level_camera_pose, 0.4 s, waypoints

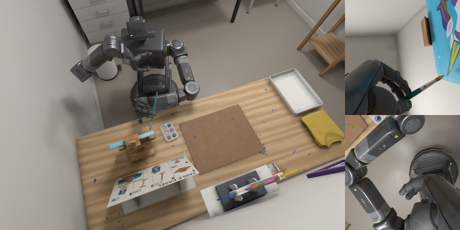R -133 788 692, 82 32 47, -22 94 -26, 72, tips 15 3 124, 24 90 126, 6 90 125, -10 41 66, -21 40 59. L -102 805 387, 74 -45 -49, 64 70 32, 4, tips 14 -37 125, 24 -56 125, 6 -56 125, -10 -43 56, -22 -42 51. Base. Camera 1145, -1 90 43, 100 1 0
R467697423582532547478594474072t500500500i500500500m500500500r500500500l500500500 L475701347574455451564570532004t500500500i500500500m500500500r500500500l500500500 B500500500

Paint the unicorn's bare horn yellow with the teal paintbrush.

R467697423582533547478594474073t500499500 L475701347574455451564570532000t500491497i499504499m500504498r500501500
